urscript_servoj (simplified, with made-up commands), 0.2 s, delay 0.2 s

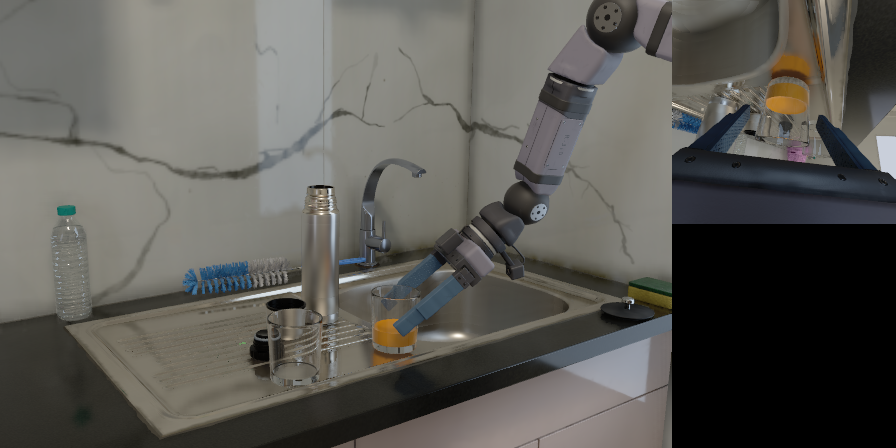R joints 35 63 98 111 40 -157, 597 -173 909, 73 23 -65, -31 95 0, 110. Torso joints 941. Camera 483 918 1286, 19 -96 -21, -98 -19 0
servoj([0.6090, 1.0969, 1.7111, 1.9300, 0.7043, -2.7326])
rq_move(36)
set_torso([0.941])

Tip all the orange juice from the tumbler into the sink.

servoj([0.5987, 1.1197, 1.6859, 1.9420, 0.6992, -2.7343])
rq_move(35)
